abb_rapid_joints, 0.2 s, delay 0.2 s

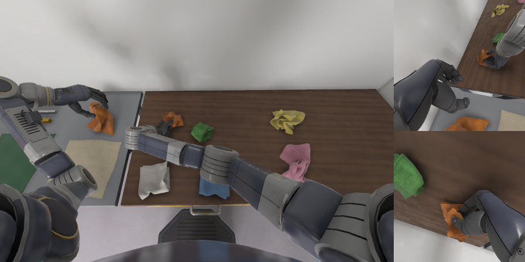R joints -43 54 -46 29 -9 -77 -82, 548 127 851, 92 -37 -14, -13 5 -99, 0, tips 22 44 123, 16 61 126, 4 56 124, -13 53 122, -28 54 110. L joints 45 43 -5 77 59 -109 -66, 495 372 1002, 15 -19 -97, -61 75 -25, 40, tips 15 -19 125, 21 -74 126, 4 -75 125, -12 -75 122, -28 -77 109. Torso joints 623. Base. Head 0 57. Camera 103 3 1471, 54 0 -84, 0 -100 0
T_ROB_R: MoveAbsJ [-43.2,53.7,-46.2,28.9,-9.2,-77.2,-82.1], vmax, fine, tool0;
T_ROB_R: g_MoveTo 0.0;
T_ROB_R: Set_thumb [22.2,43.9,123.0];
T_ROB_R: Set_index [16.3,60.7,125.8];
T_ROB_R: Set_middle [3.7,56.0,123.9];
T_ROB_R: Set_ring [-12.7,53.2,121.9];
T_ROB_R: Set_little [-28.0,54.4,109.6];
T_ROB_L: MoveAbsJ [45.2,42.7,-4.5,77.4,59.1,-109.2,-66.4], vmax, fine, tool0;
T_ROB_L: g_MoveTo 39.7;
T_ROB_L: Set_thumb [15.2,-19.5,124.8];
T_ROB_L: Set_index [20.6,-73.8,125.8];
T_ROB_L: Set_middle [3.8,-74.6,125.4];
T_ROB_L: Set_ring [-12.2,-75.3,121.9];
T_ROB_L: Set_little [-27.9,-77.1,109.3];
Set_torso [623.3];
Set_base [0.0,0.0,0.0];
Set_head [-0.1,57.4];

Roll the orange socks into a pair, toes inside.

T_ROB_R: MoveAbsJ [-42.5,53.2,-44.5,31.6,-6.6,-78.2,-84.3], vmax, fine, tool0;
T_ROB_R: Set_thumb [20.4,76.4,102.9];
T_ROB_R: Set_index [19.9,36.3,115.6];
T_ROB_R: Set_middle [4.7,49.0,120.8];
T_ROB_R: Set_ring [-12.7,53.0,121.9];
T_ROB_R: Set_little [-27.9,54.4,109.6];
T_ROB_L: g_MoveTo 39.3;
T_ROB_L: Set_thumb [15.3,-19.5,124.8];
T_ROB_L: Set_index [20.6,-74.0,125.9];
T_ROB_L: Set_middle [3.8,-74.5,125.1];
T_ROB_L: Set_ring [-12.2,-76.1,121.8];
T_ROB_L: Set_little [-27.8,-77.6,109.3];
